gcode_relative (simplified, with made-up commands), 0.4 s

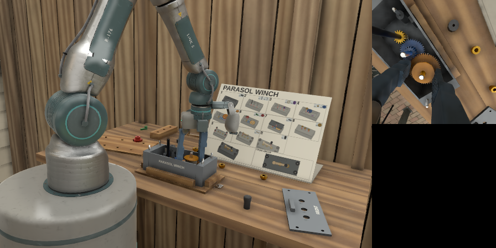R 407 -78 74, 0 0 -100, 78 -62 0, 52. Base. Camera -350 -740 465, 70 67 -27, 70 -72 4

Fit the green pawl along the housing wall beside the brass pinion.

G91 G1 X1.2 Y-0.4 Z11.7 A0.0 B0.0 C0.0 S51.4
